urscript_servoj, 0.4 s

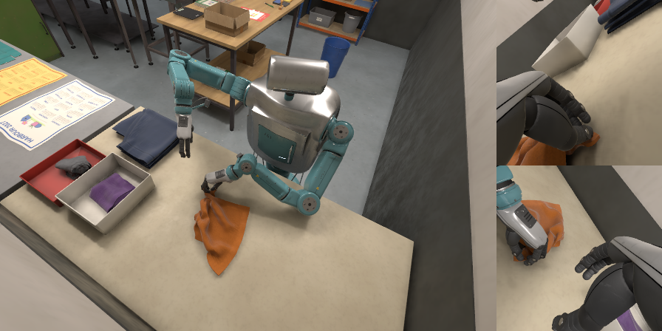R joints 145 72 -109 127 94 -61 25, 484 -241 973, 3 2 -100, 85 53 4, 67, tips 15 6 124, 22 88 125, 4 88 126. L joints 68 8 -65 108 25 -74 37, 514 -114 819, 18 -17 -97, -70 67 -25, 3, tips 15 -39 124, 21 -58 125, 4 -57 125. Torso joints 156. Base. Camera 907 268 1684, -54 -29 -79, -55 83 7
servoj([2.5303, 1.2653, -1.9074, 2.2222, 1.6450, -1.0732, 0.4442]) # right
rq_move(76) # right
set_thumb([0.015, 0.006, 0.124]) # right
set_index([0.022, 0.088, 0.125]) # right
set_middle([0.004, 0.088, 0.126]) # right
servoj([1.1927, 0.1351, -1.1368, 1.8791, 0.4409, -1.2904, 0.6420]) # left
rq_move(246) # left
set_thumb([0.015, -0.039, 0.124]) # left
set_index([0.021, -0.058, 0.125]) # left
set_middle([0.004, -0.057, 0.125]) # left
set_torso([0.156])
set_base([0.000, 0.000, 0.0000])

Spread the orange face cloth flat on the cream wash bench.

rq_move(75) # right
servoj([1.2964, 0.0978, -1.0615, 1.8886, 0.5768, -1.4940, 0.6529]) # left
rq_move(209) # left
set_thumb([0.015, -0.032, 0.125]) # left
set_index([0.021, -0.062, 0.125]) # left
set_middle([0.004, -0.062, 0.125]) # left
